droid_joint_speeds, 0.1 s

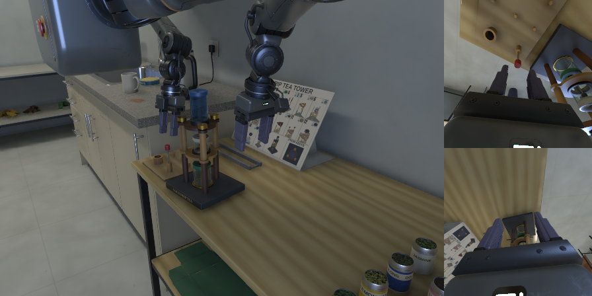R joints 108 70 -124 141 -66 -4 62, 291 -259 1008, -1 18 -98, -100 -8 0, 67. L joints 92 38 -125 130 -58 -8 17, 256 161 922, -19 -7 -98, 34 -94 0, 41. Torso joints 500. Base. Camera -192 -880 1312, 50 78 -38, 84 -55 -2

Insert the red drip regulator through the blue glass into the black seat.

[0.00, 0.00, 0.00, 0.00, 0.00, 0.00, 0.00, 0.29, 0.00, 0.00, 0.00, 0.00, 0.00, 0.00, 0.00, 0.56, 0.000, 0.000, 0.000, 0.00]
